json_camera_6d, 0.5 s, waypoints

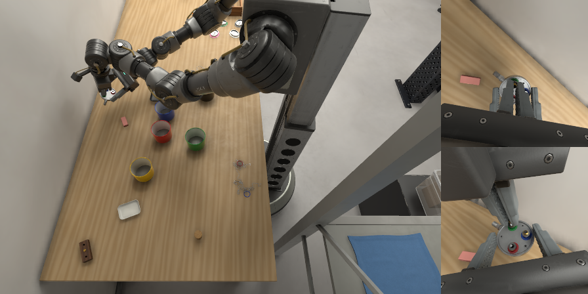R -467 -228 1083, -77 63 9, -61 -77 17, 64. L -477 -226 1050, -30 42 86, -42 -86 27, 6. Base. Camera 1724, 1 -50 -87
{"right": {"position": [-0.467, -0.228, 1.083], "rotation": [-0.175, -0.078, -0.981, -0.610, -0.774, 0.170], "gripper": 0.064}, "left": {"position": [-0.477, -0.226, 1.050], "rotation": [-0.857, 0.280, -0.433, -0.421, -0.864, 0.274], "gripper": 0.006}, "base": [0.000, 0.000, 0.000]}

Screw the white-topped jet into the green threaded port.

{"right": {"position": [-0.467, -0.228, 1.083], "rotation": [-0.174, -0.079, -0.982, -0.610, -0.774, 0.170], "gripper": 0.054}, "left": {"position": [-0.478, -0.223, 1.055], "rotation": [-0.857, 0.279, -0.434, -0.421, -0.865, 0.275], "gripper": 0.000}, "base": [0.000, 0.000, 0.000]}
